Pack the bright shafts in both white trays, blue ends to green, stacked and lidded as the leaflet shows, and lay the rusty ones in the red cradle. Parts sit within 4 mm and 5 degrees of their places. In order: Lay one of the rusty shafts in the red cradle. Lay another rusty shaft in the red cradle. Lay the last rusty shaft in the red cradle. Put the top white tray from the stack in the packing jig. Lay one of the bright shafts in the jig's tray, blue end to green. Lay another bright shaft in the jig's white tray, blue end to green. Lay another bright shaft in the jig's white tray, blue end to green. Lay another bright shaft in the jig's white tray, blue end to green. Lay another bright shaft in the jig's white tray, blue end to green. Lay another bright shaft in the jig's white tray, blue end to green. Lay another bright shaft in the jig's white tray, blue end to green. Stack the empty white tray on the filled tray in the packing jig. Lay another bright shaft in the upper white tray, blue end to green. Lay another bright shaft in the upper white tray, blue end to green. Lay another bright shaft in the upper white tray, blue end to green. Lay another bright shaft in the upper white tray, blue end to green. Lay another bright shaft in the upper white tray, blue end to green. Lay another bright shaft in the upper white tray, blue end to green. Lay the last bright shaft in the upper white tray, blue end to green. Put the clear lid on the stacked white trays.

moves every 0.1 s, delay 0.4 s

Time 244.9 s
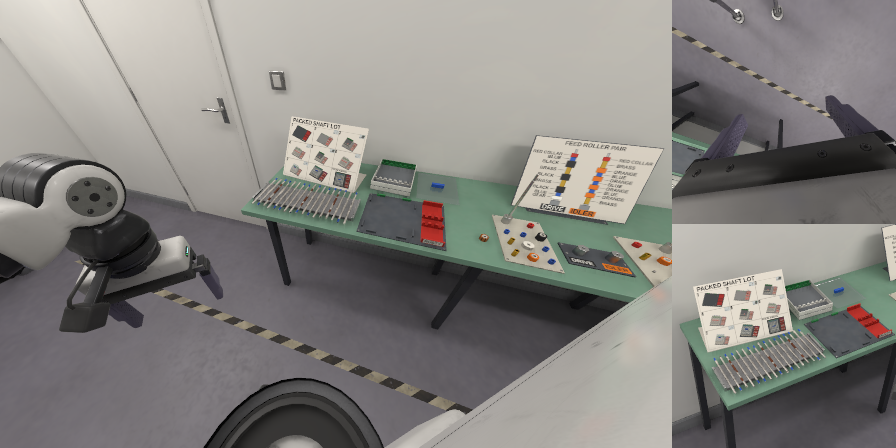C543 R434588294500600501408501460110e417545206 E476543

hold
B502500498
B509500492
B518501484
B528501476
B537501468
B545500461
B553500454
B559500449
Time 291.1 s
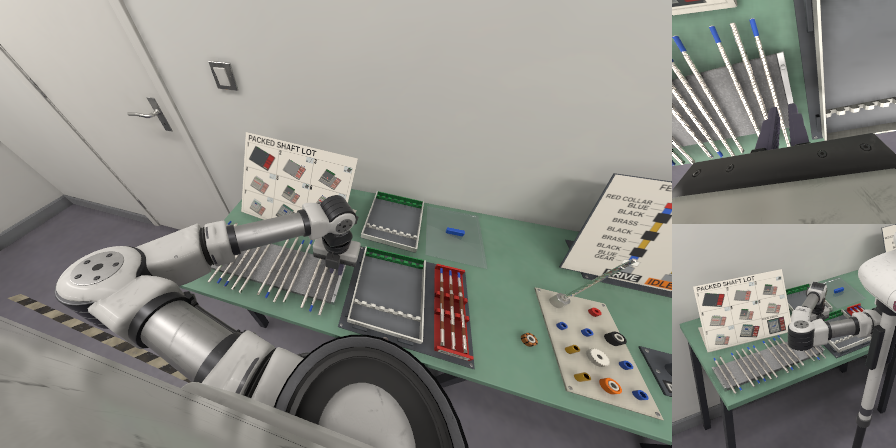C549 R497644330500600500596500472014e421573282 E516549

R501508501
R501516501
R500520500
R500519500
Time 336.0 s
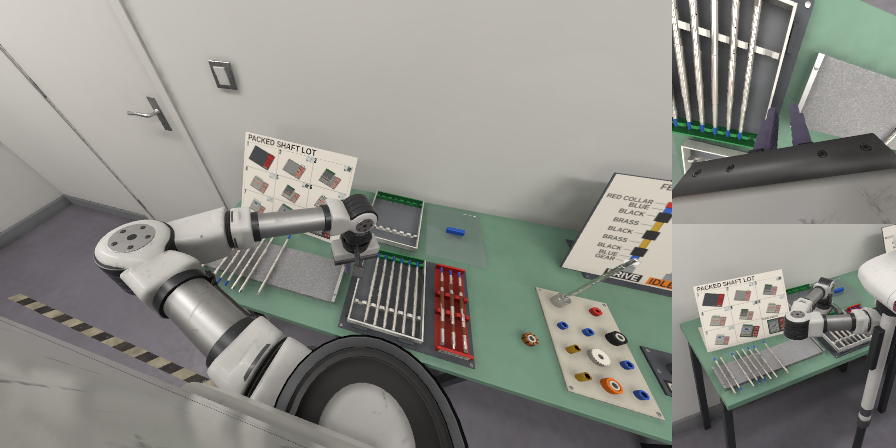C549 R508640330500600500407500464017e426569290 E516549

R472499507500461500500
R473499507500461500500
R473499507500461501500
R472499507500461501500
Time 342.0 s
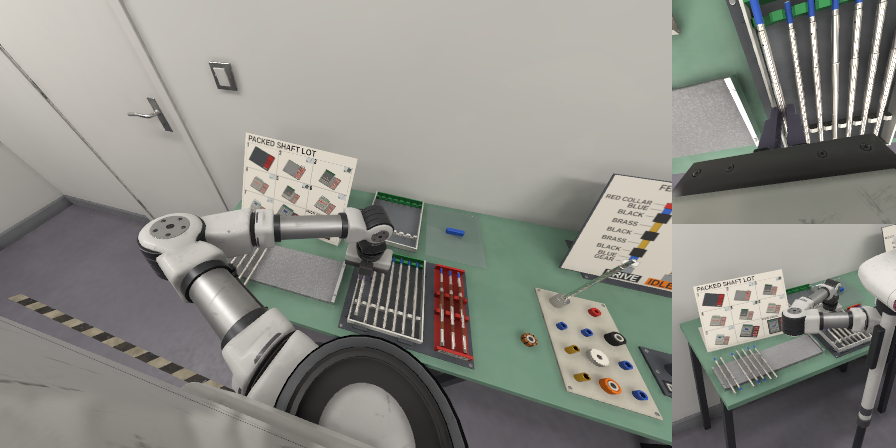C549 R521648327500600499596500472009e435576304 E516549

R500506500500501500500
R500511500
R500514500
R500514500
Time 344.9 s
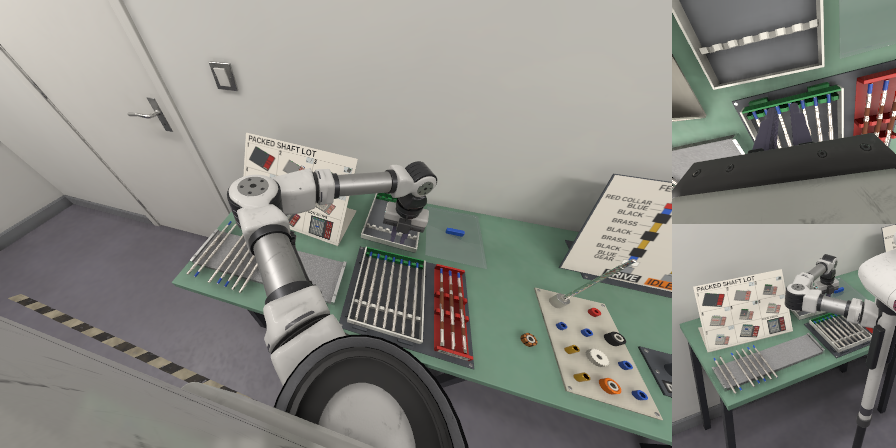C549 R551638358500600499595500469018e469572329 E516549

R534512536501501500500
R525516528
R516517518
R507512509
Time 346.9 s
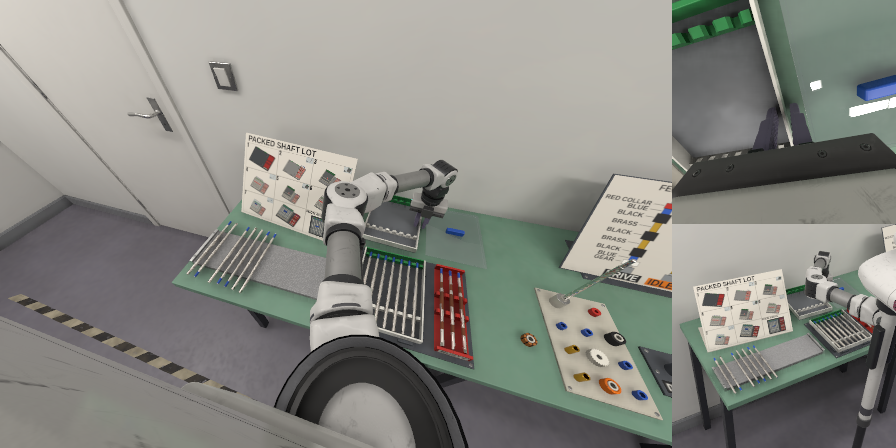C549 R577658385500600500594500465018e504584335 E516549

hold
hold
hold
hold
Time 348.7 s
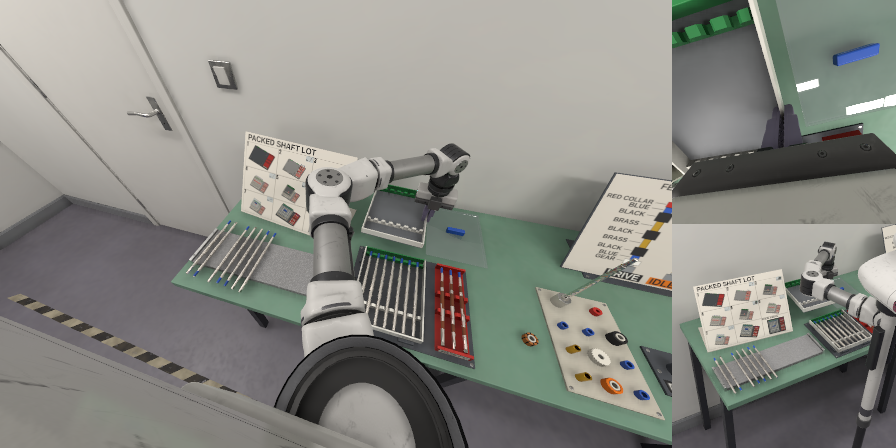C549 R575639373501600500594500466004e492574335 E516549

R490500456500499501500
R490502456500499501500e484500496
R490502456e485502496
R491503456499498501500e489502497
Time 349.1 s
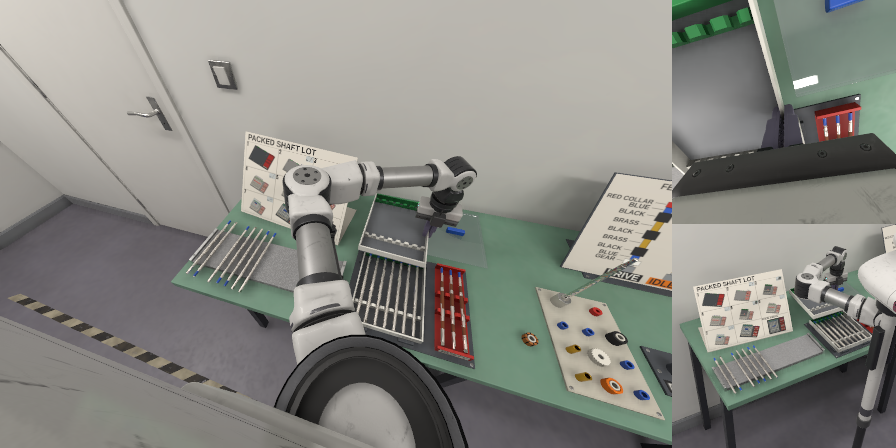C549 R571638355500600500595500468004e483572333 E516549

R490504456
R490504457500499501500
R491507459
R492507463500499500500
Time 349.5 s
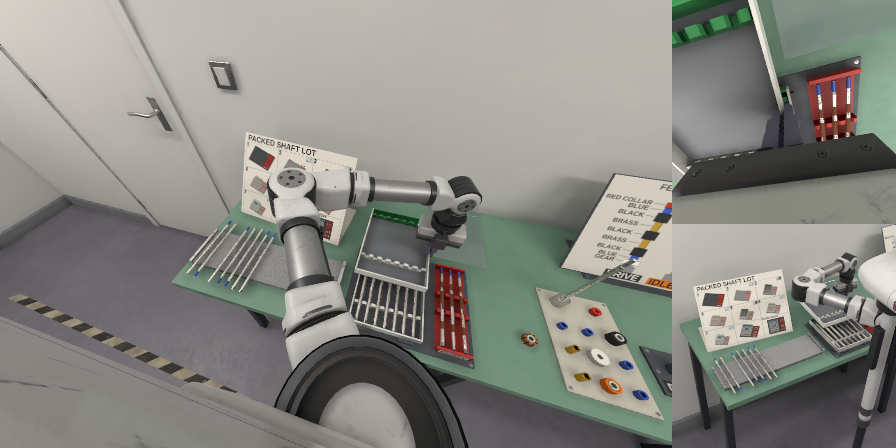C549 R567639337500600500595500470004e477573331 E516549

R494508471
R495509480
R498506490
hold
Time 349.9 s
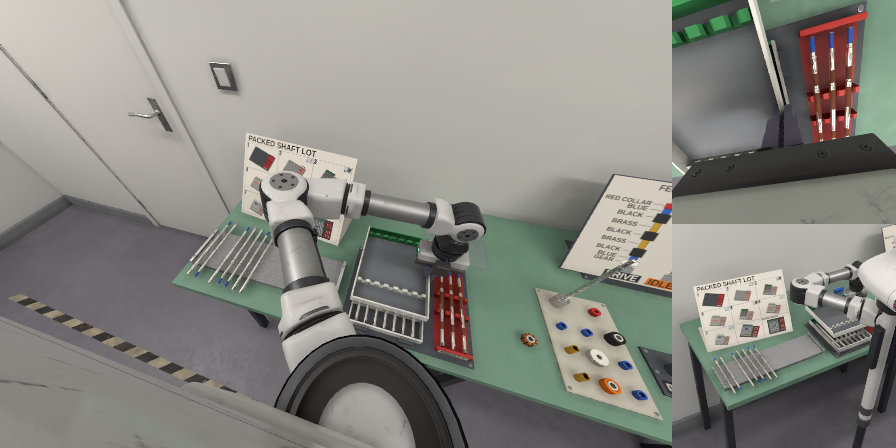C549 R563642320500600501596500471004e474574331 E516549

R500499500500500501500
hold
R500500500500500501500
R499503500
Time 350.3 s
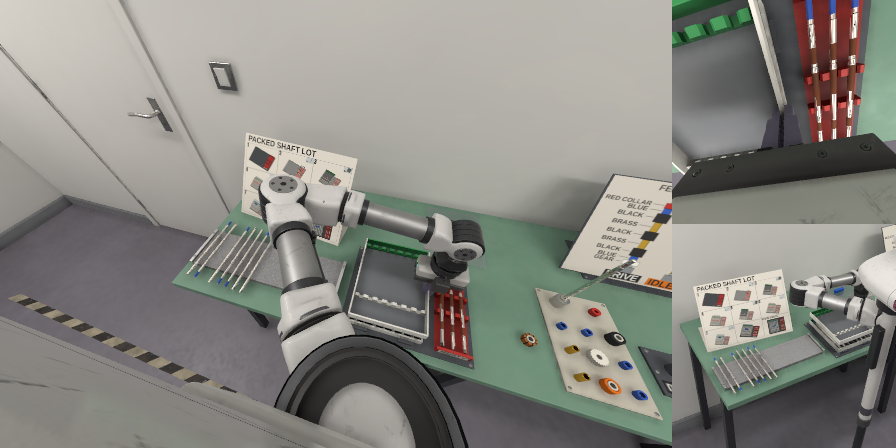C549 R562645315500600500596500472004e473575330 E516549

R499506500
R500507500
R500507500
R500505500
R500504500
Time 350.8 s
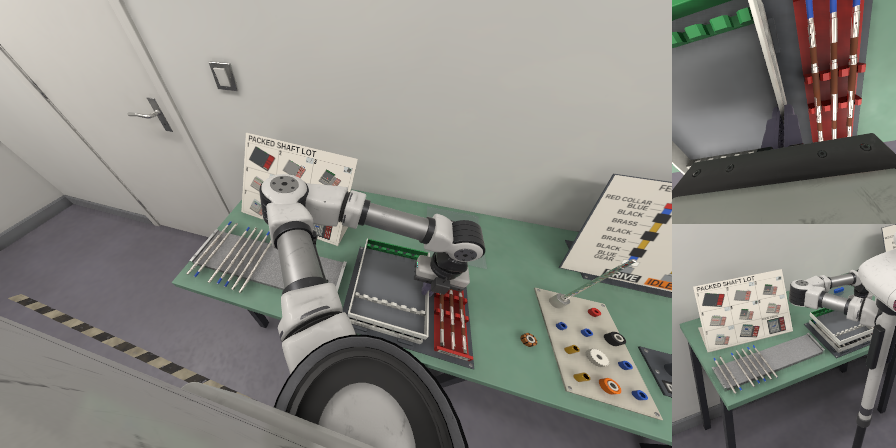C549 R562646315499600500596501472004e474576331 E516549

R500502500
hold
hold
hold
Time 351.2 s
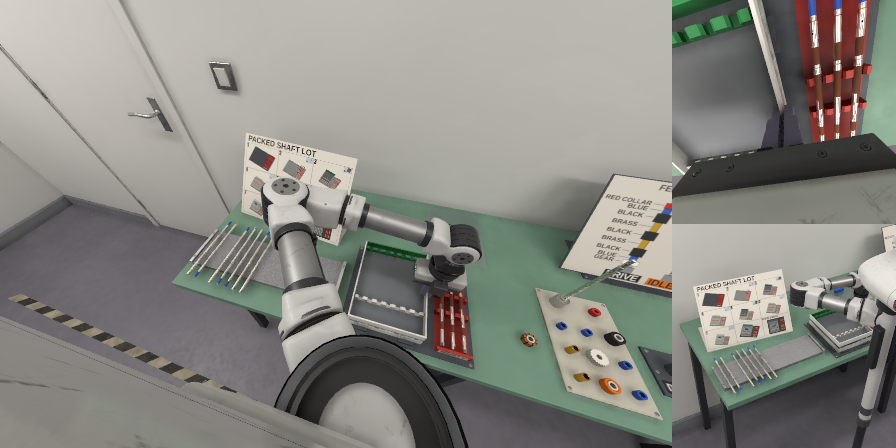C549 R562649315499600500596501472004e474577331 E516549

R500500500
R500502500
R500503500
R500503500
R500503500
hold
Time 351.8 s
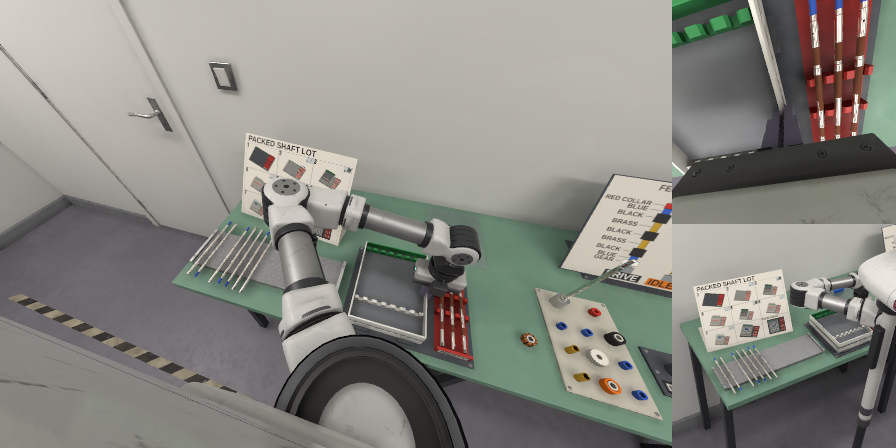C549 R562649315499600500596501472004e474578331 E516549

hold
hold
R499500500500500500510
hold
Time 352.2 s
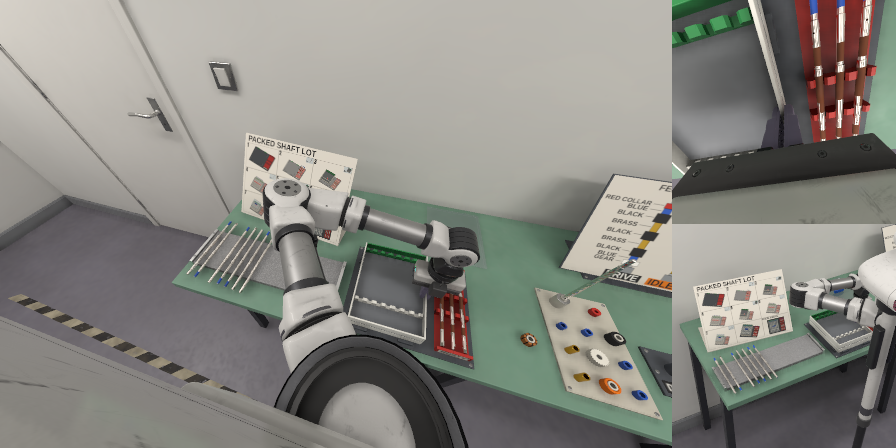C549 R562651315499600500596501472004e474578331 E516549

hold
R500500500500500501500
hold
hold
hold
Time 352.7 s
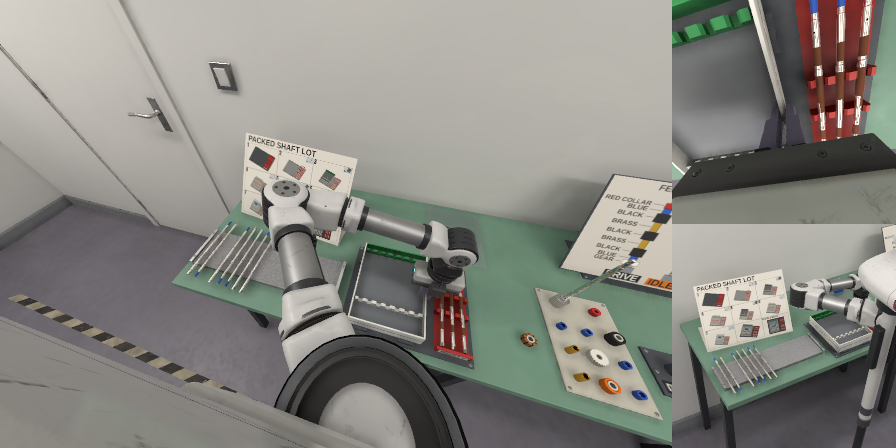C549 R562651315500600500596500472014e474578331 E516549

hold
R499489500500500500503
R495478501
R480474505
R464478510e460488482
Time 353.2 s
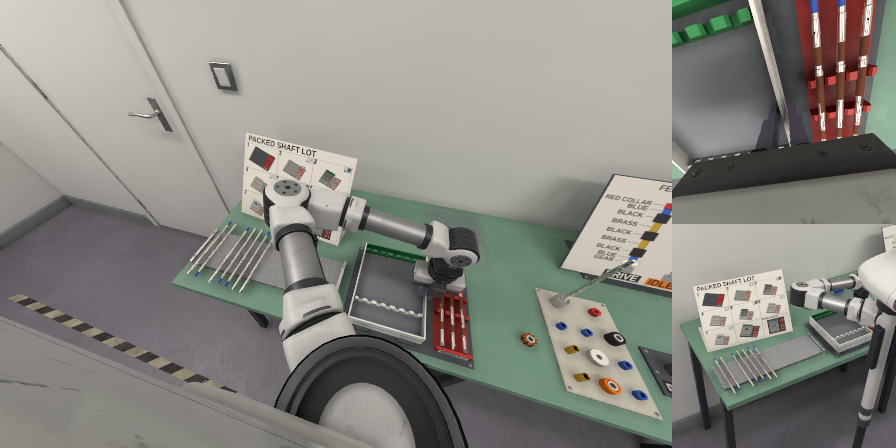C549 R562651315499600500596501472014e474578331 E516549

R452484512e447492473
R448488513e445493468
R446492513e448493463
R446493513e449495459
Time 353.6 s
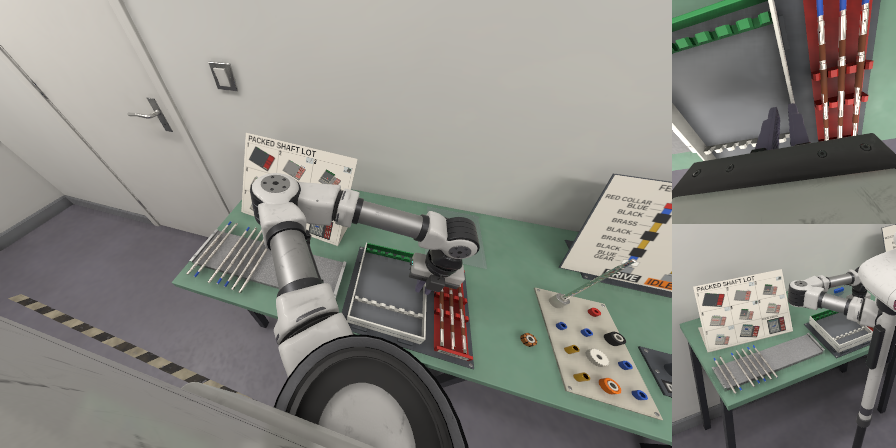C549 R554642317499600500596501472017e465573327 E516549

R446497513e455498457
R446496514
R446499514
R446499514
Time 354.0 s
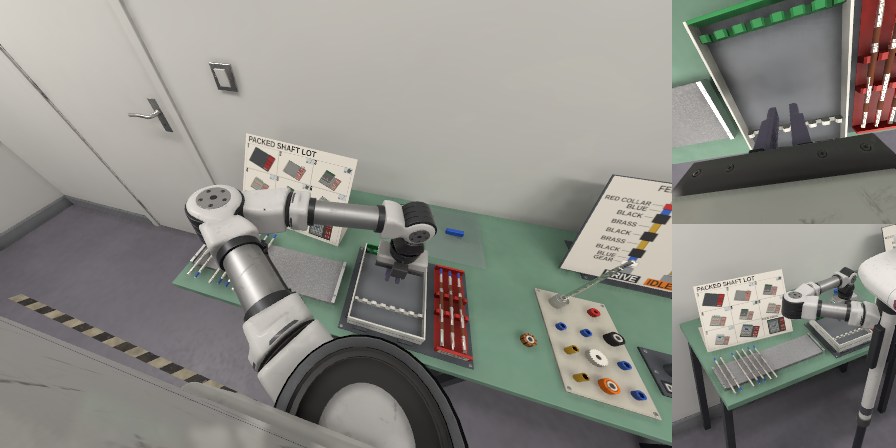C549 R532638323499600500596501472017e443571312 E516549

R446500514
R446500514499500500500
R445501514
R445502514e485504463
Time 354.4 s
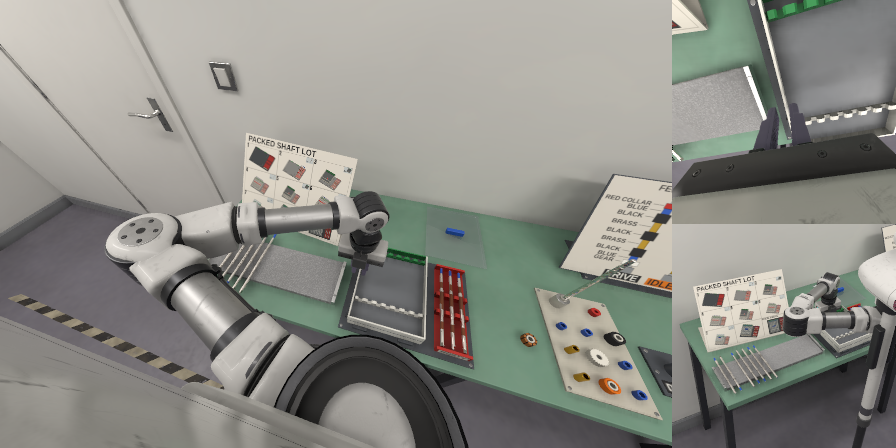C549 R510637328500600500596500472017e427569293 E516549

R446502513
R446503513
R446504514
R446505514
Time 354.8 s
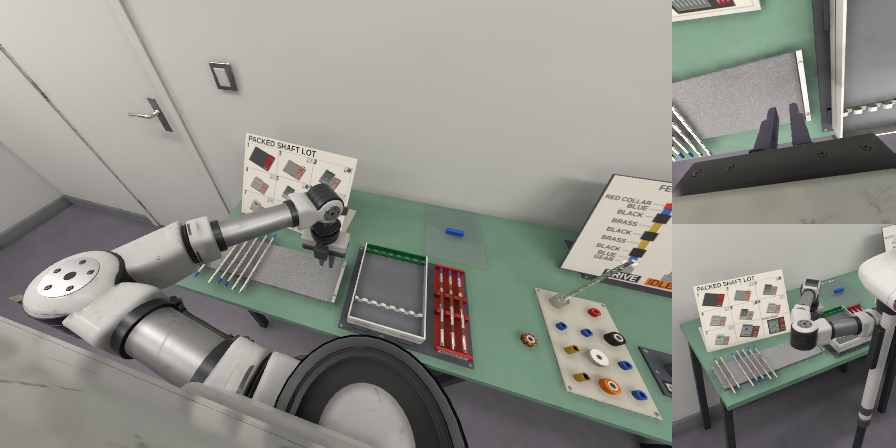C549 R487637334500600500596500472017e419569276 E516549

R446506514
R446507514
R449510514
R453512512e499510495
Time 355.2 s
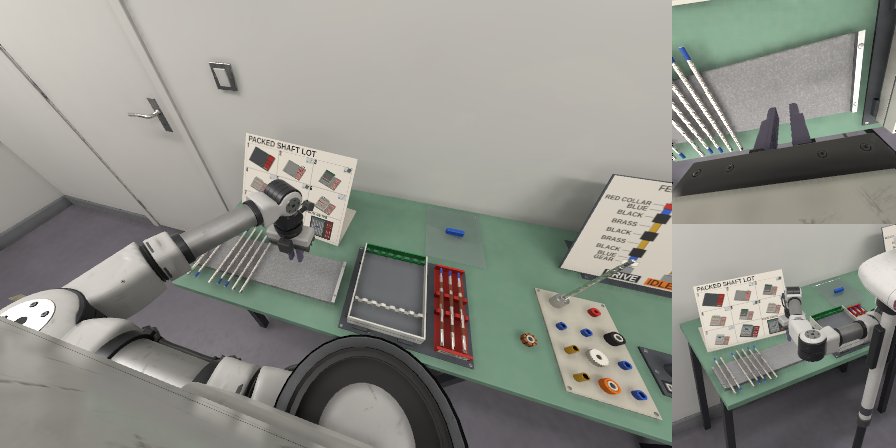C549 R465639340500600499596500472017e416570265 E516549

R464514509
R476513506
R488508504
R496504501
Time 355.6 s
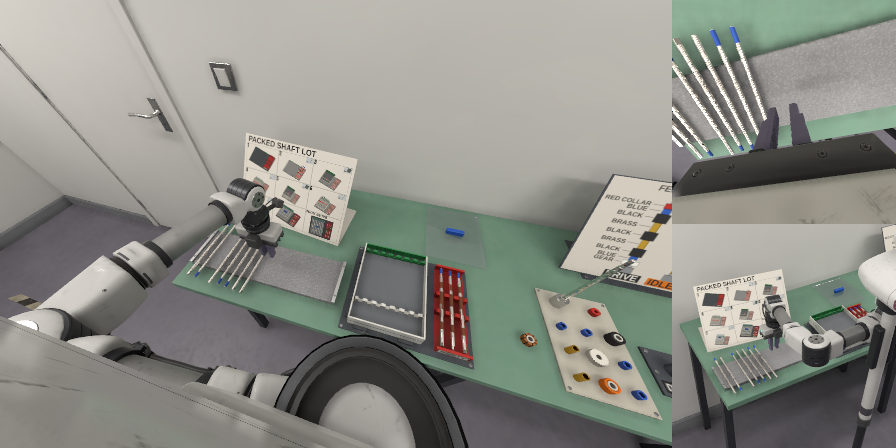C549 R444642345500600499596500472017e415572261 E516549

hold
hold
R501507500
R501514500
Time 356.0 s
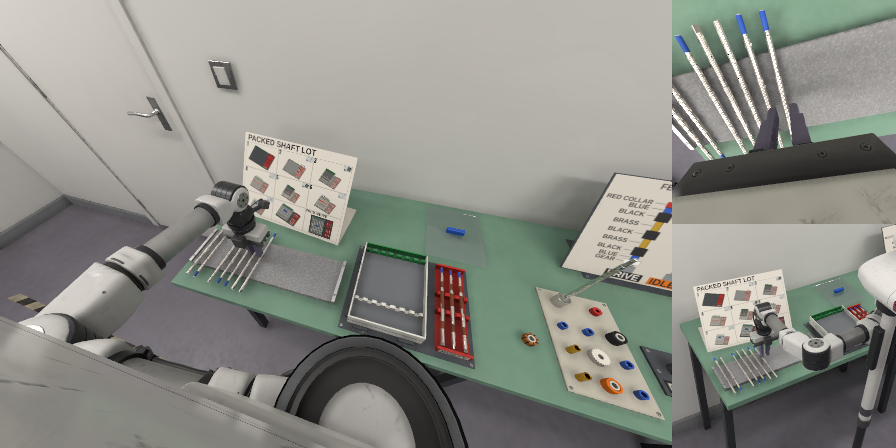C549 R437645347500600500596500472017e415574261 E516549

R501519500
R500519500
R500515500
R500510500
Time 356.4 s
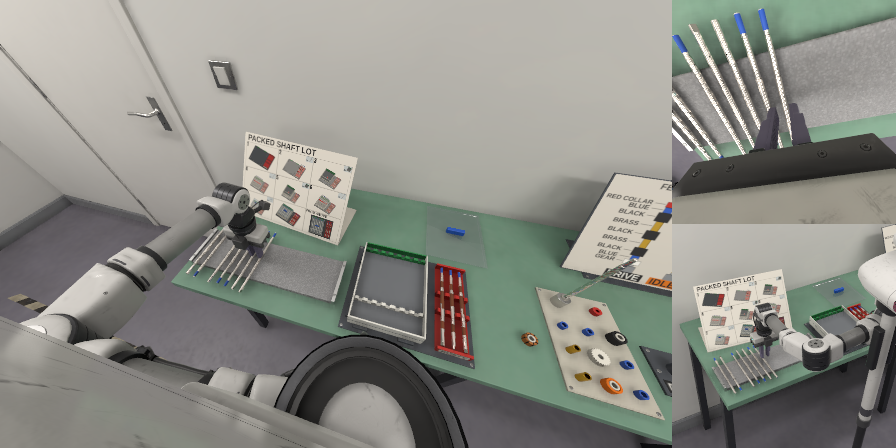C549 R437648347500600500596500472017e415575261 E516549

hold
hold
hold
R500500500500500500483
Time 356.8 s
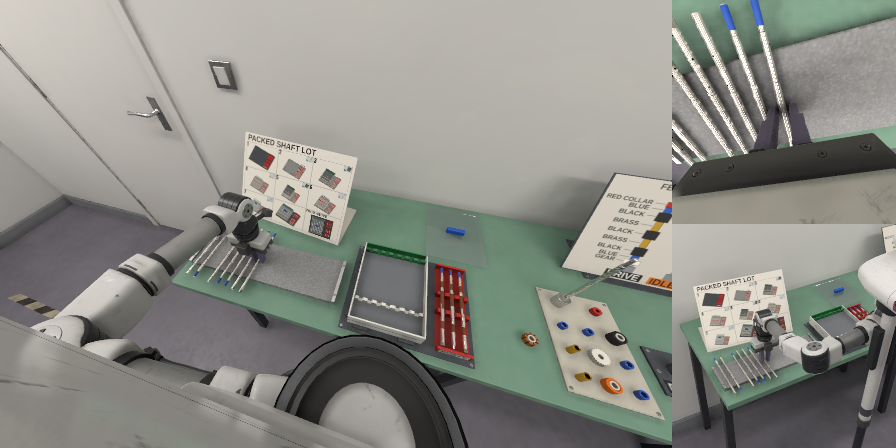C549 R437654347500600500596500472017e415578261 E516549

hold
hold
hold
hold
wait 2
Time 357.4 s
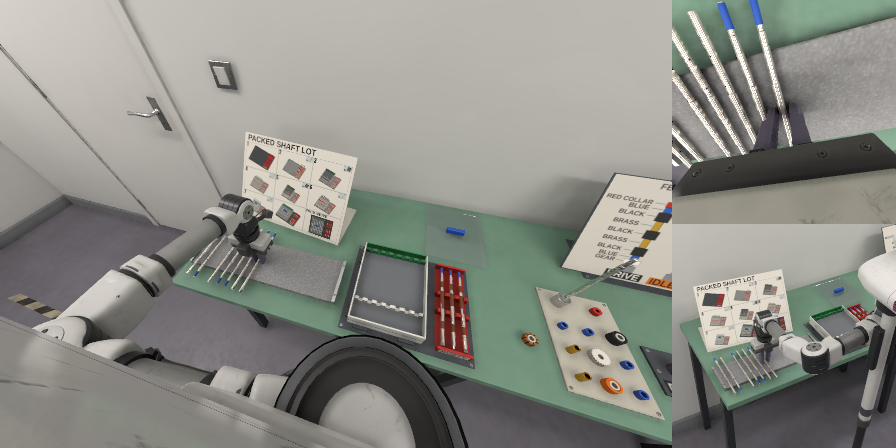C549 R437655347500600500596500472010e415578261 E516549

hold
R502489500
R507478498
R522472494
R539474490
R550479488
R554484487e501495508
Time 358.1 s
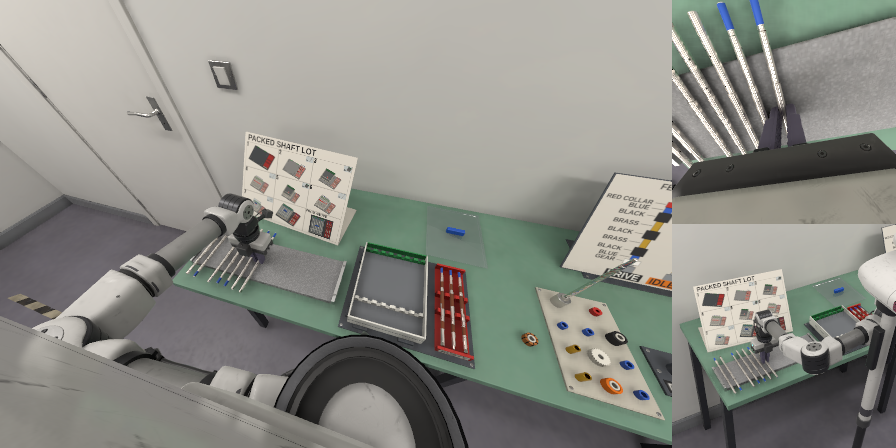C549 R438652347500600500596500472009e415576261 E516549

R556488485
R556490485
R556491486
R557492486
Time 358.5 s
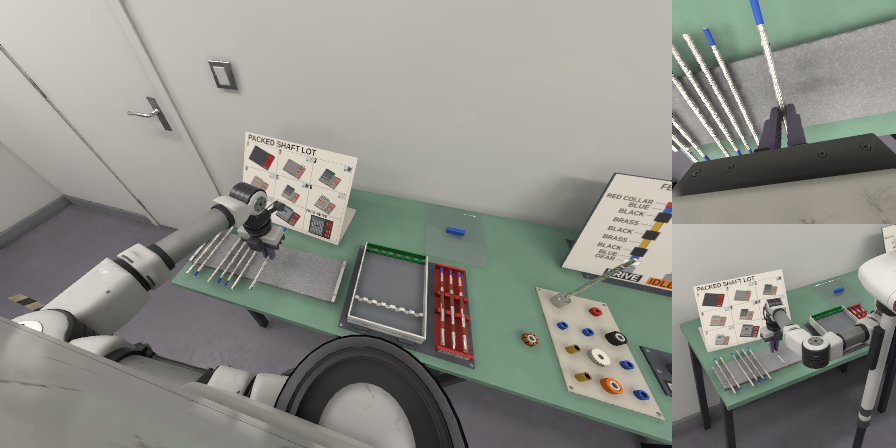C549 R454642343499600500596501472009e415571263 E516549

R557493486
R557494486
R556495486
R556496485e520503542
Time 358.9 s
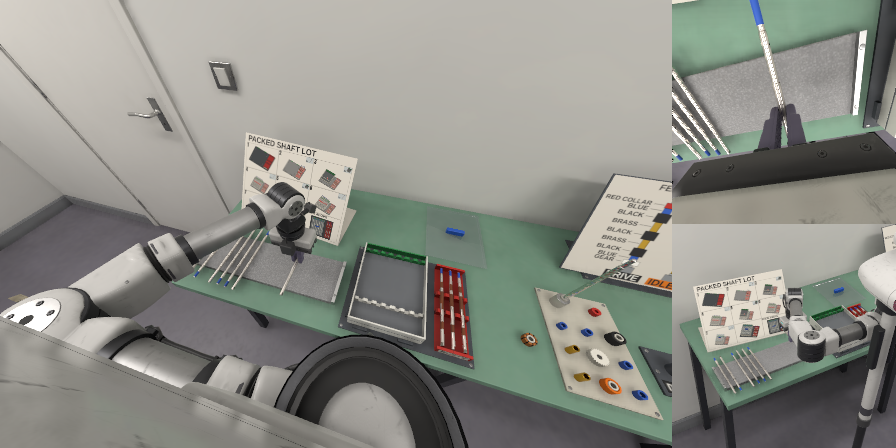C549 R477639337499600500596501472009e418570272 E516549

R557497485
R557498486
R557499487
R557500486
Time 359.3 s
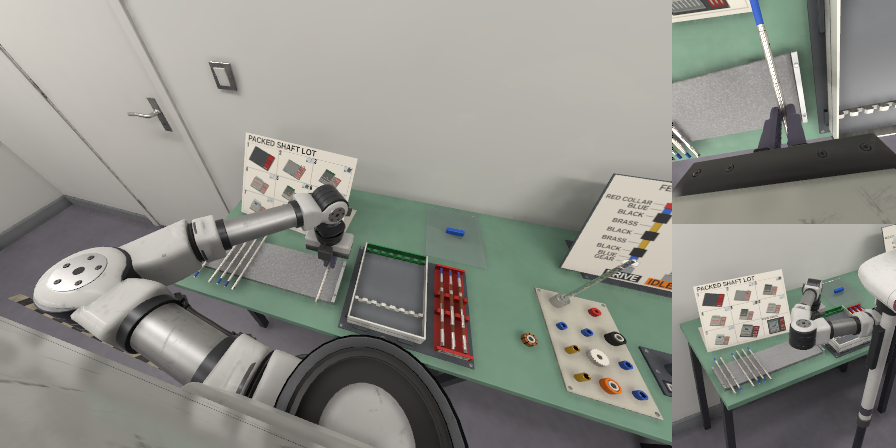C549 R501637331499600500596501472009e424569288 E516549

R557501485
R556502486501500499500
R555505487e550506538
R551508488e552510533
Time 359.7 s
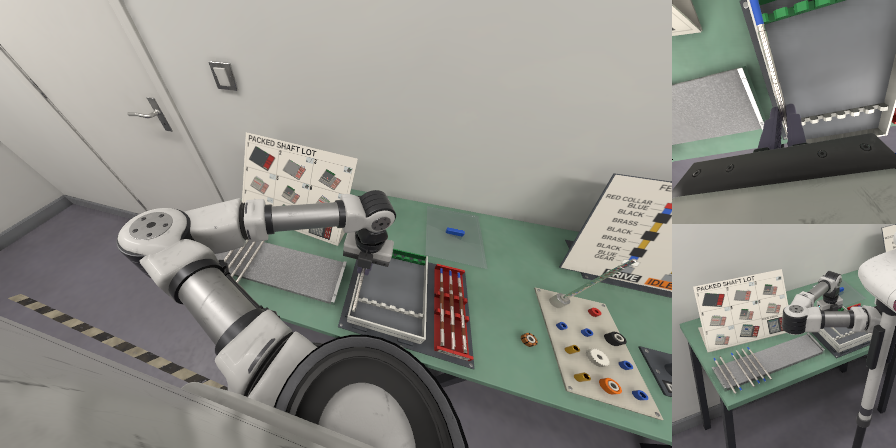C549 R524636325499600499596501472009e439570308 E516549

R540511490
R526512493
R512509496
R504503499
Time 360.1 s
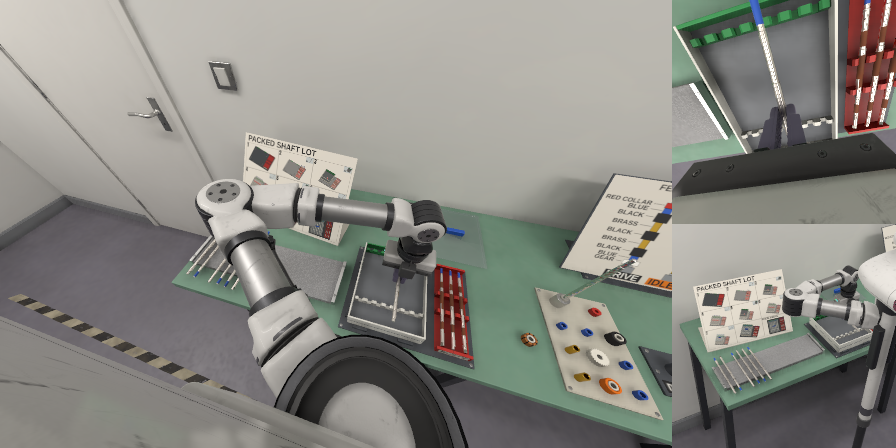C549 R547637319500600500596500472009e460571324 E516549

hold
hold
R499505501
R499511501
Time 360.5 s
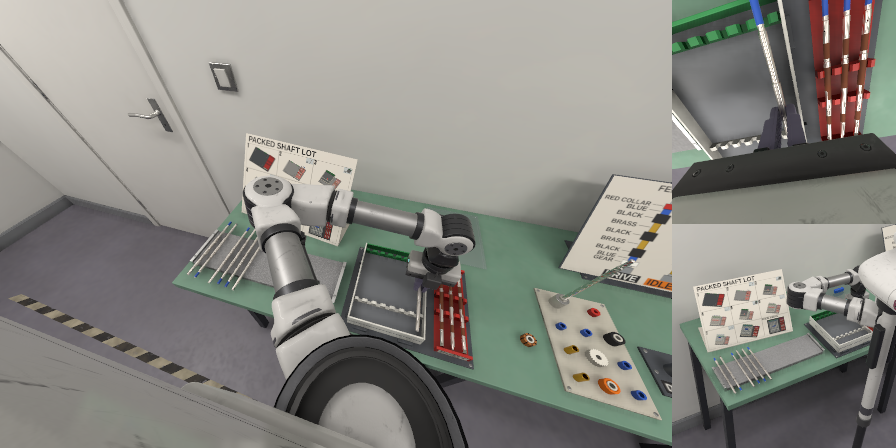C549 R557643316500600500596500472009e468575328 E516549

R500514500
R500514500
R500511500
R500509500500500500510
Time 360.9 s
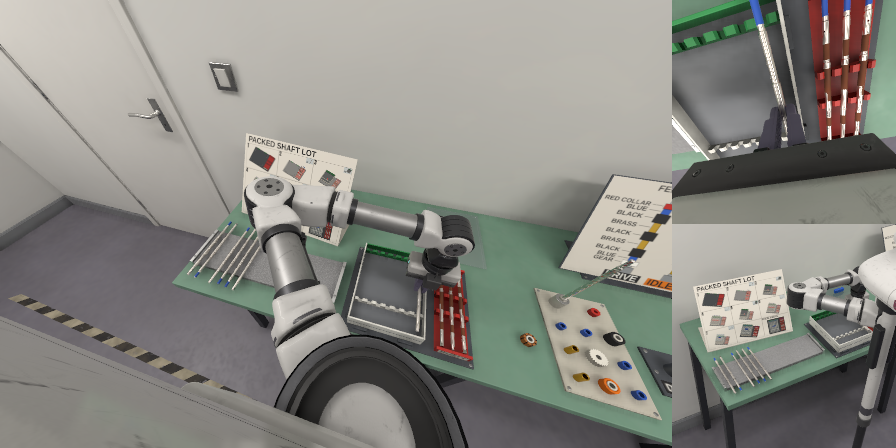C549 R557645317500600500596500472009e468576328 E516549

R500504500500500500503
hold
hold
hold
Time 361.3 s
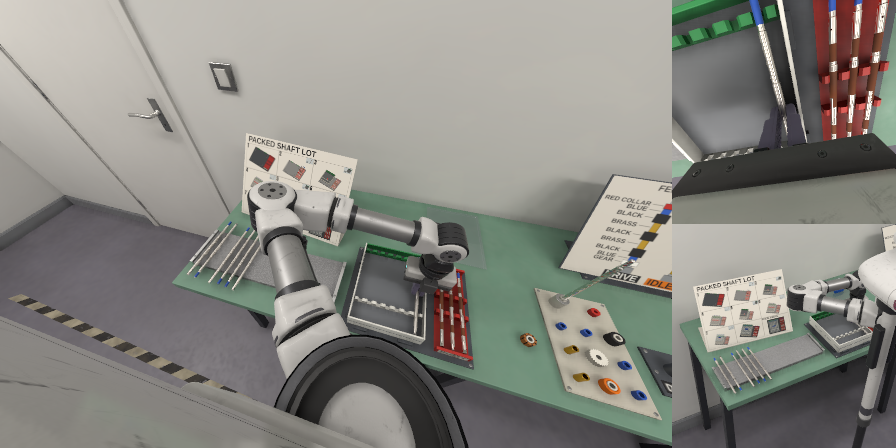C549 R557650317500600500596500472009e468578328 E516549

hold
hold
R499489500500500500505
R495479501
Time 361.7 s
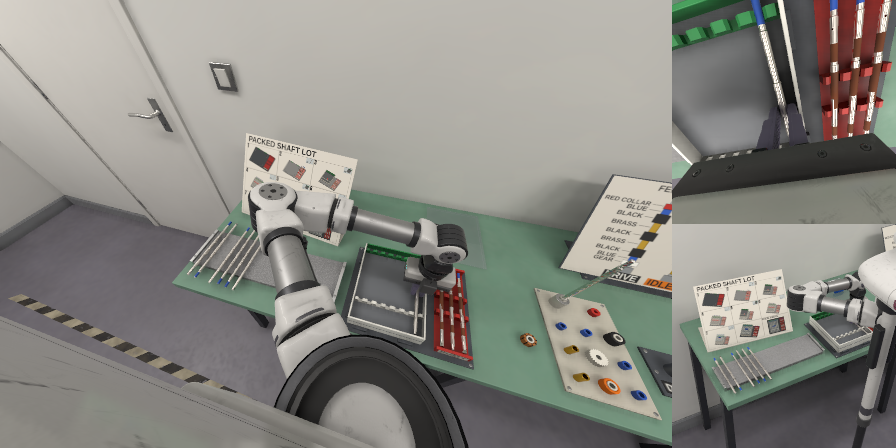C549 R557650317500600500596500472012e468578328 E516549

R479475505
R463478509
R451483513
R447488514e448495463
R446493514
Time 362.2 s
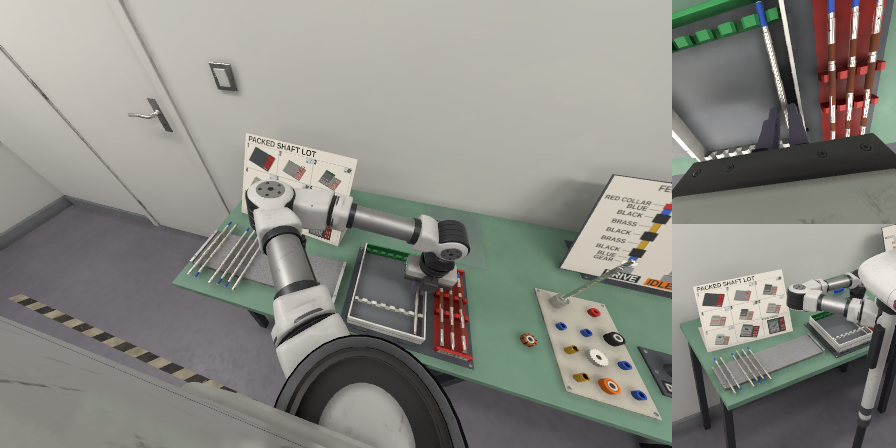C549 R555644317500600500596500472012e464574326 E516549

R446495513
R446497514
R445498514
R445499514
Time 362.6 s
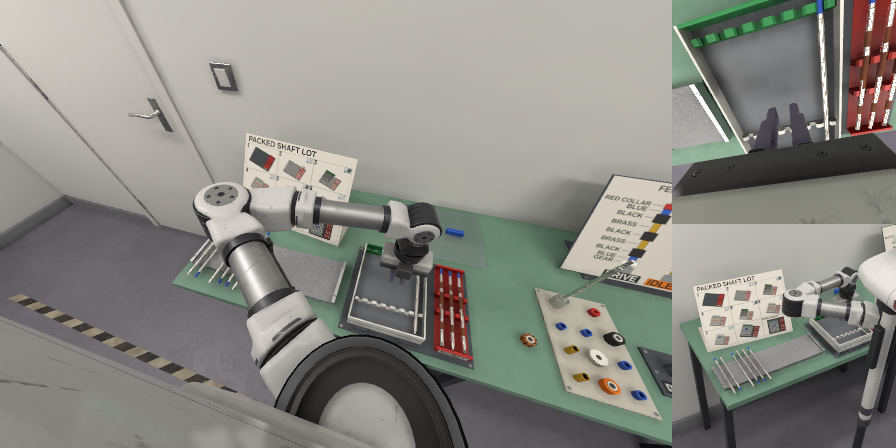C549 R535638322500600500596500472017e443571312 E516549

R445499514
R446499514e477501457
R445500514e483503461
R445502515
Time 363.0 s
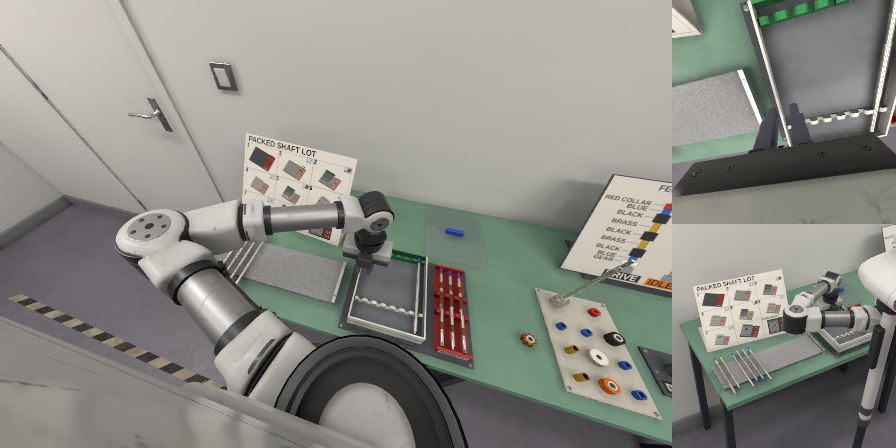C549 R513637328501600500596500472017e427569293 E516549

R445503515
R446503514
R446503514
R446504514
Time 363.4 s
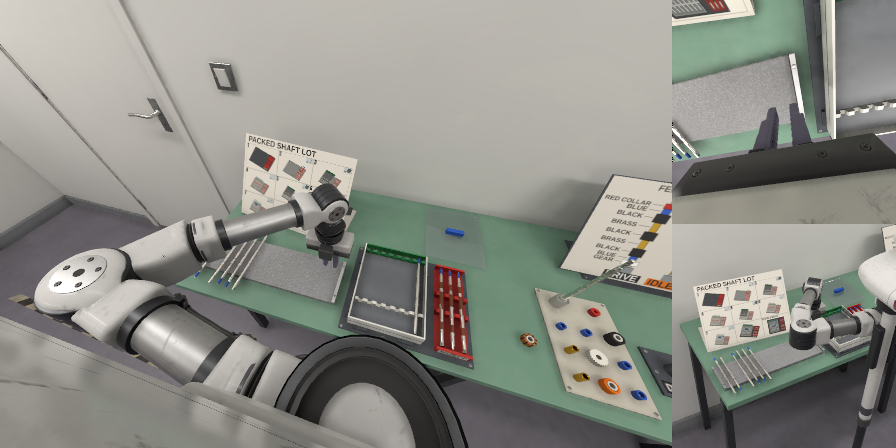C549 R490636334500600500596500472017e419570276 E516549

R445505514
R445507514e498507489
R446508514
R448510514
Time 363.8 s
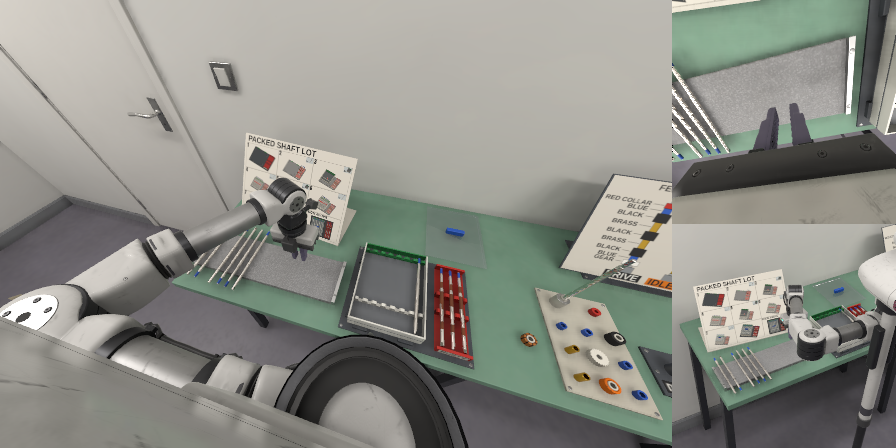C549 R467637340500600500596500472017e416570265 E516549

R452512513
R463514510
R476514506
R489509503500500501500
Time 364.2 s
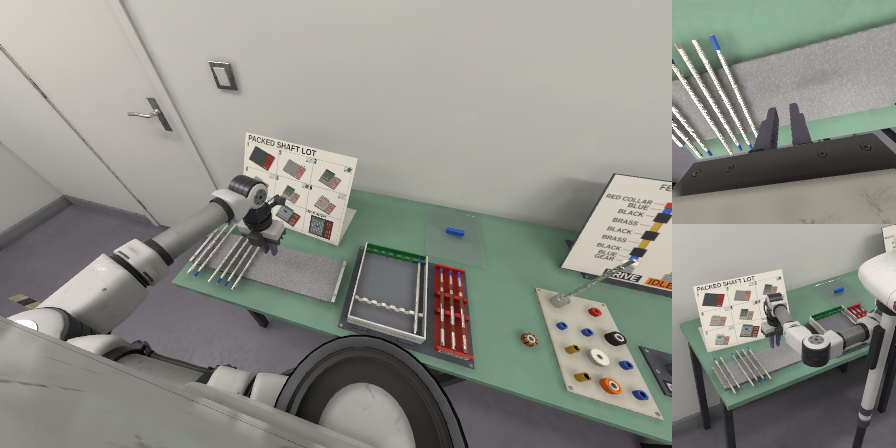C549 R445640346500600500596500472017e415572261 E516549

R497504501
hold
hold
R500507500
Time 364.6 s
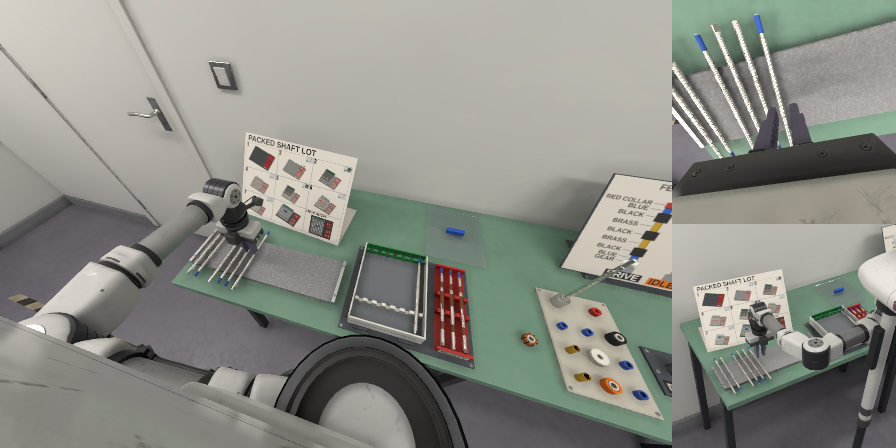C549 R431645349500600500596500472017e415575261 E516549

R500515500
R500520500
R500519501
R500515500
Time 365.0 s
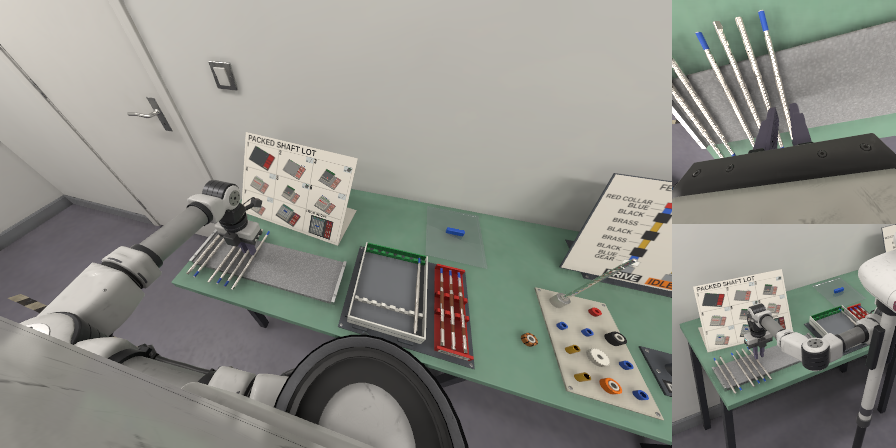C549 R431646350500600500596500472017e415575261 E516549

R500509500
R500504500
hold
hold
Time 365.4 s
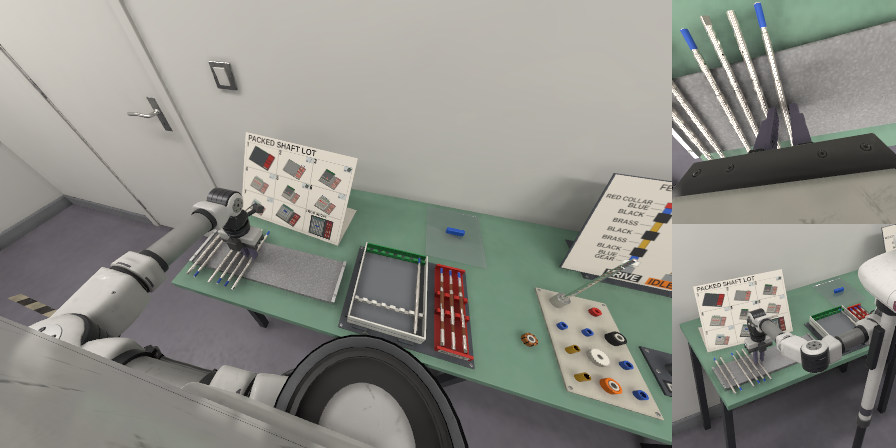C549 R431654350500600500596500472017e415579262 E516549

R500500500500500500483
hold
hold
hold
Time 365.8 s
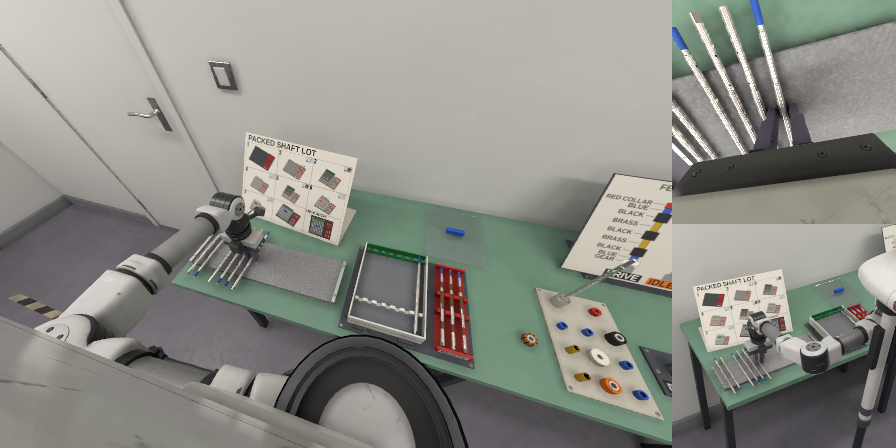C549 R431655350500600500596500472017e415579262 E516549

hold
hold
R502489499
R507477498
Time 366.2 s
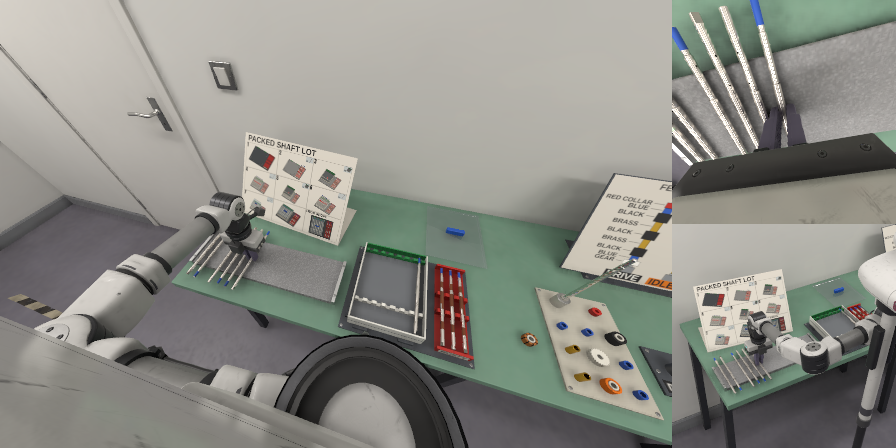C549 R431655350500600500596500472009e415579262 E516549

R522472494
R539474490e500490500
R550479487
R555484486
R556489485
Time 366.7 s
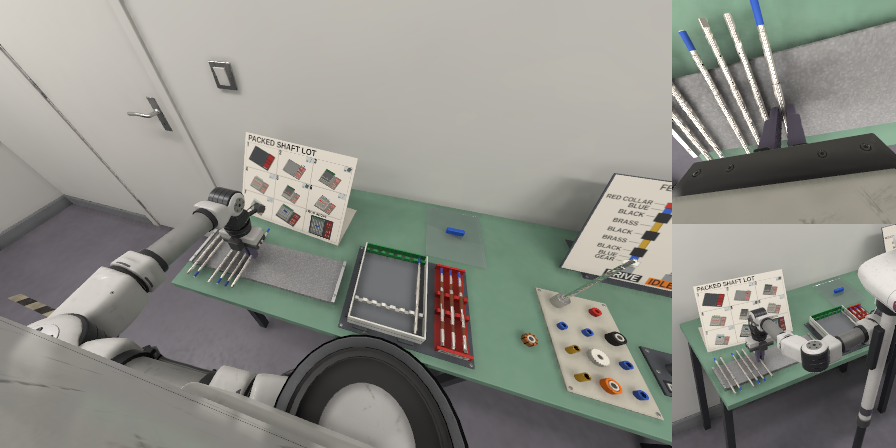C549 R435648349500600500596500472009e415575261 E516549

R557489486
R557491486
R557492485
R556494485
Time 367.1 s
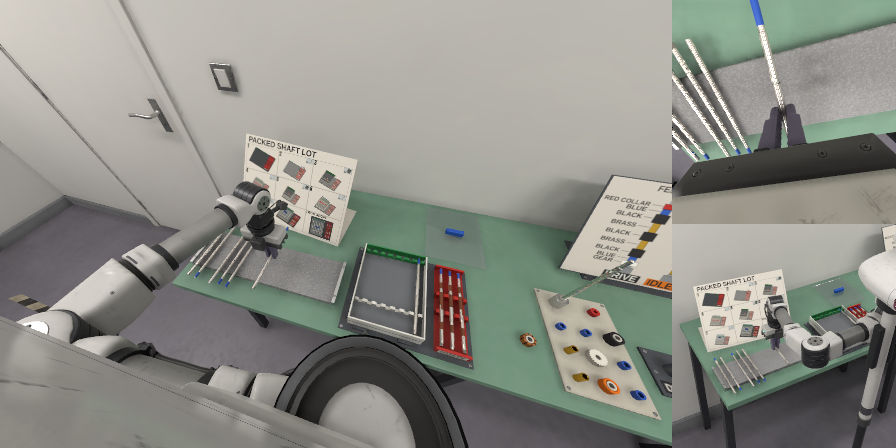C549 R456642343499600500596501472009e415573263 E516549

R556494485
R557495485
R557496485e515502538
R557497486
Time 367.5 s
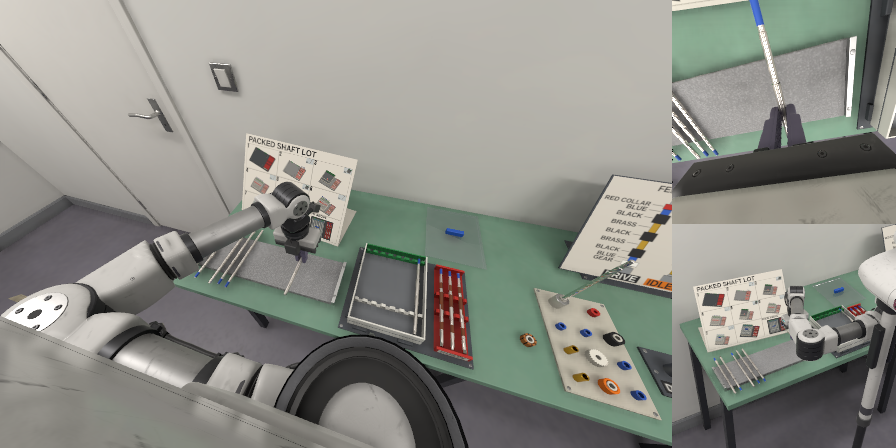C549 R480639337499600500596501472009e418571272 E516549

R557498486
R557499486
R557500485
R557501485
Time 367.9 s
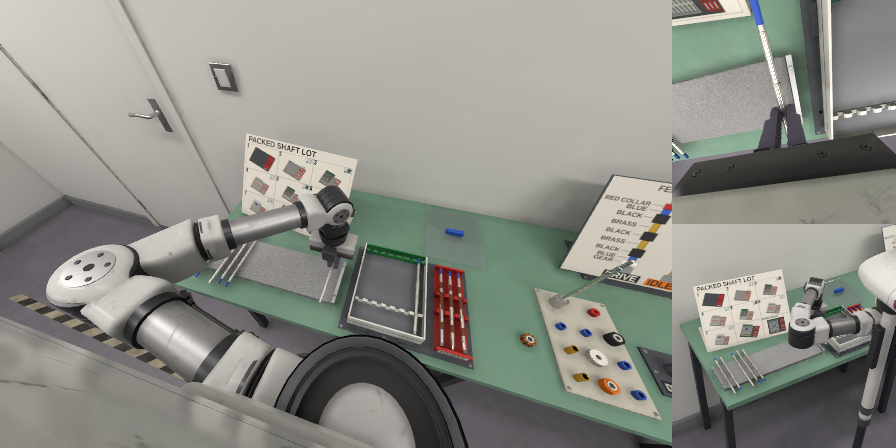C549 R503637331499600500596501472009e424571288 E516549

R557502486
R555505486
R551508487
R540511490e538511526
